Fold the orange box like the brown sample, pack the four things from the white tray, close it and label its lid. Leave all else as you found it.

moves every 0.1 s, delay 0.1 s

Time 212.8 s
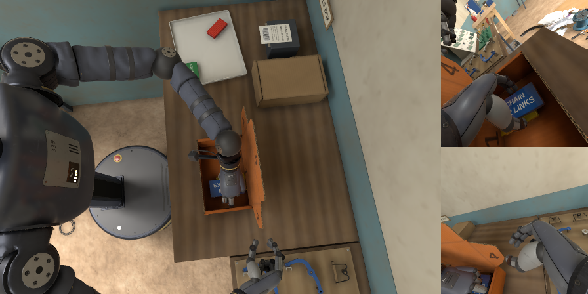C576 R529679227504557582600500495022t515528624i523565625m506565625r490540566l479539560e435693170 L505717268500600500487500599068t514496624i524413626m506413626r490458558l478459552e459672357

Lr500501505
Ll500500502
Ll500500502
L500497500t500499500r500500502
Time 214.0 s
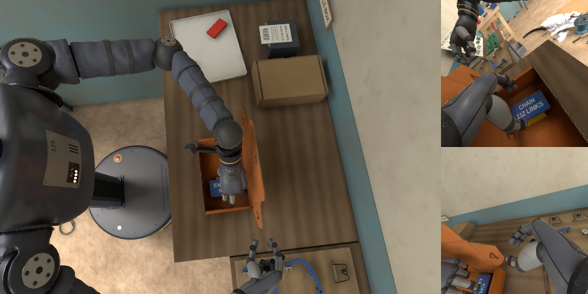C576 R529679227504557582600500495022t515528624i523565625m506565625r490540566l479539560e435693170 L504699271500600500485500599070t515496624i524411626m506411626r490460566l478461559e461663361

L490494556500489501500
L489498557500489501500
L489499556500488500500e467495545
L490500555500488500500e464492543
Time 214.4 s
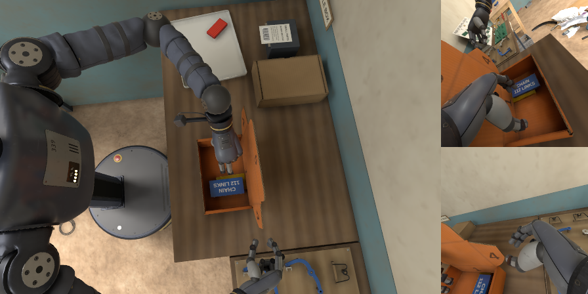C576 R529679228504557582600500495022t515528624i523565625m506565625r490540566l479539560e435693170 L500695293500600499470501595070t515496624i524411626m506411626r490460566l478461559e451662380

L490499556500489501500
L489499556500488501500
L488500556501486501500
L488500553501484500500
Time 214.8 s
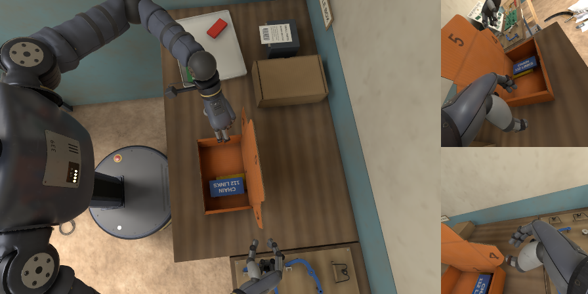C576 R529679227504557582600500495022t515528624i523565625m506565625r490540566l479539560e435693170 L496695317500600499453501588070t515496624i524411626m506411626r490460566l478461559e434659398

L487500549500482500500
L487501543500481500500
L487501538501480501500
L488501534500480501500
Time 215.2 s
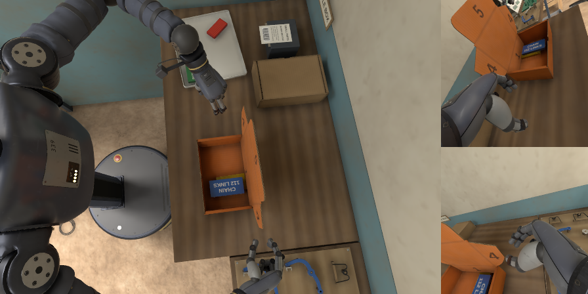C576 R529679227504557582600500495022t515528624i523565625m506565625r490540566l479539560e435693170 L490695338500600499432501573070t515496624i524411626m506411626r490460566l478461559e415654409

L488502531500480500500
L488502528500481500500
L488502526500481500500
L488502525501480500500
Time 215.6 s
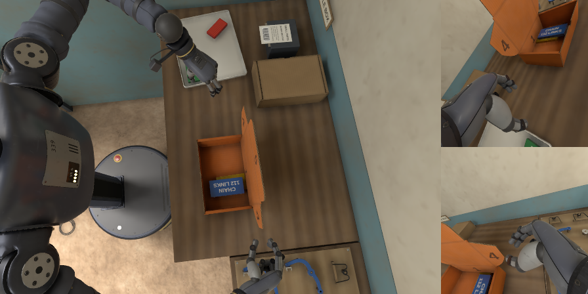C576 R529679227504557582600500495022t515528624i523565625m506565625r490540566l479539560e435693170 L485695352500600499414500551070t515496624i524411626m506411626r490460566l478461559e401648413

L488502524501480500500
L488501524500481500500
L488502525500481501500
L488502525500480501500
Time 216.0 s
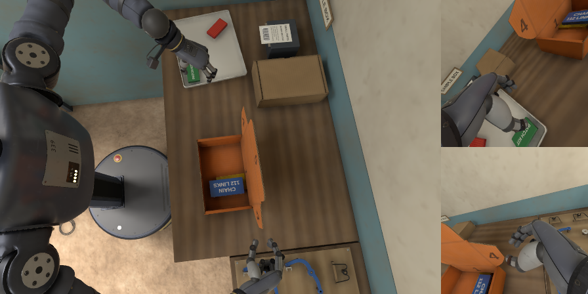C576 R529679227504557582600500495022t515528624i523565625m506565625r490540566l479539560e435693170 L480696362500600500403500524070t515496624i524411626m506411626r490460566l478461559e391643415

L488502525500480500500
L489502524500481500500
L489502523500482500500
L492502518500486500500
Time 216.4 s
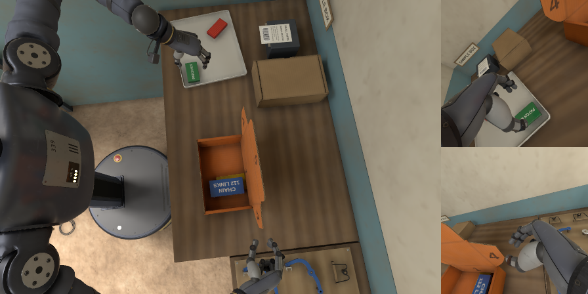C576 R529679227504557582600500495022t515528624i523565625m506565625r490540566l479539560e435693170 L475697373500600499400500495070t515496624i524411626m506411626r490460566l478461559e383637415

L496501509501493500500
L499500502
hold
hold
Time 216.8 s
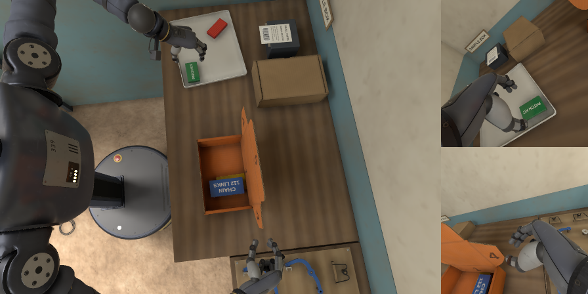C576 R529679227504557582600500495022t515528624i523565625m506565625r490540566l479539560e435693170 L472698378500600500402500482070t515496624i524411626m506411626r490460566l478461559e380635415

L501510500t500496501m500501500
L503521501t501487500i499505500m500506499r500499499l501500499
L504528502t500497500i500501500m500501500r500499500l501500500
L505530502t500488499i499507500m500506499r500500498l501500499
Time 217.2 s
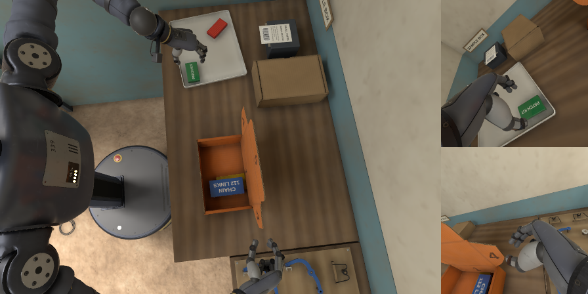C576 R528679227504557582600500495022t515528624i523565625m506565625r490540566l479539560e435693170 L473702378500600500402500482065t515492625i524412626m506412625r490460566l478461559e381636415

L504528501t499505500i500501500m500499500r500500501l500500501
L502525500
L501521500t500507500i501498500m500498500
L500517500
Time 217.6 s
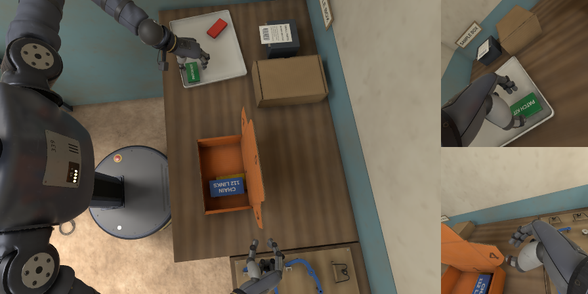C576 R529679227504557582600500495022t515528624i523565625m506565625r490540566l479539560e435693170 L475714378500600500402500482060t515490625i523416626m506414625r490460566l479461559e385641415

L500515500i500499500
L500513500
L500508500
hold
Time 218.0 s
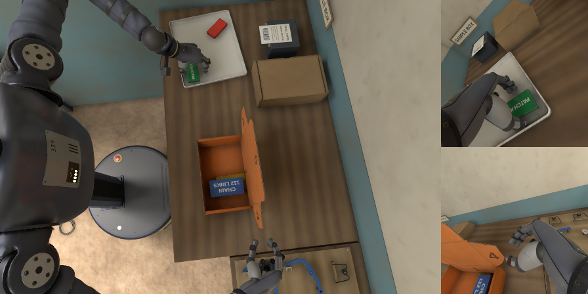C576 R529679227504557582600500495022t515528624i523565625m506565625r490540566l479539560e435693170 L475720378500600500402500482063t515492624i524414626m506414625r490459566l479461560e387644415

L499501500500500501500
hold
hold
Lt500496500i500503500m500504501
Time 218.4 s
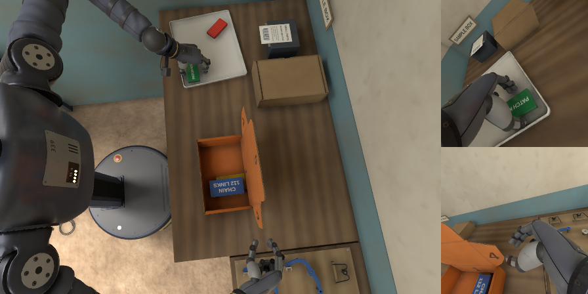C576 R528679227504557582600500495022t515528624i523565625m506565625r490540566l479539560e435693170 L475721378500600500402500482063t515492624i523414626m506414625r490459566l479461560e387644415

Lt500488500i500511500m500512500
Lt500488500i500511500
Lt500489500i500512500m500512500
Lt500491500i500506500m500505500
Lt500502500i500503500m500499500
